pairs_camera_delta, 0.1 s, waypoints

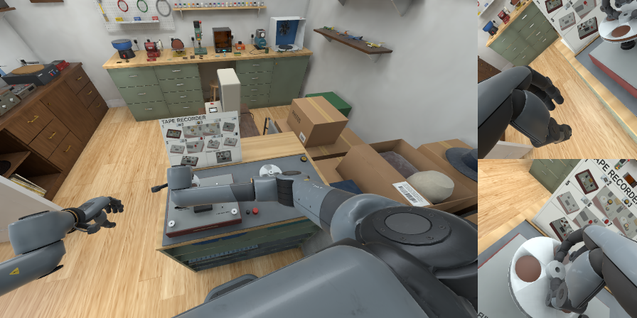R -236 112 716, 0 66 75, -29 -72 63, 12, tips 17 26 108, 26 65 110, 6 44 64, -13 42 57. L -444 207 570, 0 66 75, 14 74 -66, 35, tips 17 -21 124, 26 -72 124, 6 -72 125, -15 -73 121. Base. Head -19 49. Camera 754, 0 -66 -75

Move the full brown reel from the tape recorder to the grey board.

R: position x=+76 y=-43 z=+12 rotation rx=-0.1 ry=+0.0 rz=+0.0 grip=-12 thumb thumb_x=+2 thumb_y=+14 thumb_z=-6 index index_x=-1 index_y=-16 index_z=-9 middle middle_x=+0 middle_y=+1 middle_z=+0 ring ring_x=+0 ring_y=+1 ring_z=-1 | L: position x=+0 y=+0 z=-1 grip=-1 thumb thumb_x=+0 thumb_y=+0 thumb_z=+0 index index_x=+0 index_y=+0 index_z=+0 middle middle_x=+0 middle_y=+0 middle_z=+0 ring ring_x=+0 ring_y=+0 ring_z=+0 | base forward=+0 left=+0 turn_left=+0.0 | head pan=+0.4 tilt=+0.2
